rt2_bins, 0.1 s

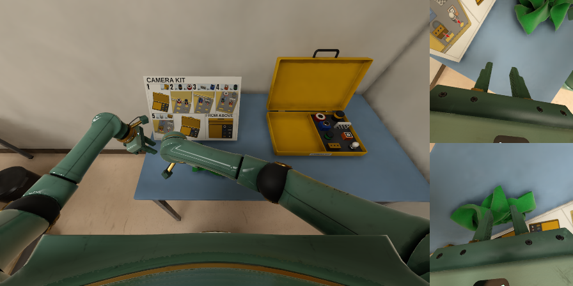R 419 90 82, 28 -13 -95, 42 91 0, 34. L 486 269 82, 14 -39 -91, -94 -34 0, 34. Base. Head 0 56. Camera 109 0 675, 56 0 -83, 0 -100 0

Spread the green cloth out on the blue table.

0 128 128 126 128 128 128 177 128 128 128 128 128 128 176 128 128 128 128 128
